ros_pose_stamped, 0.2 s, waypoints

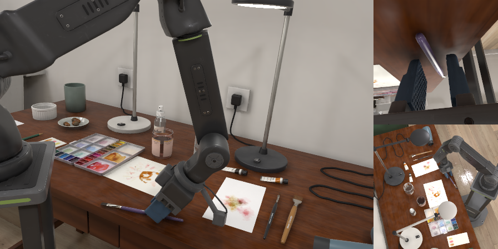R 292 17 23, -49 30 -82, -52 -85 0, 27. Camera 156 -500 406, 32 89 -33, 95 -31 8
pose: {position: {x: 0.2920, y: 0.0172, z: 0.0229}, orientation: {x: -0.918, y: 0.259, z: 0.290, w: 0.081}}
gripper: {position: 0.0272}

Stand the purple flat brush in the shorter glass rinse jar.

pose: {position: {x: 0.2918, y: 0.0171, z: 0.0228}, orientation: {x: -0.918, y: 0.258, z: 0.288, w: 0.083}}
gripper: {position: 0.0002}
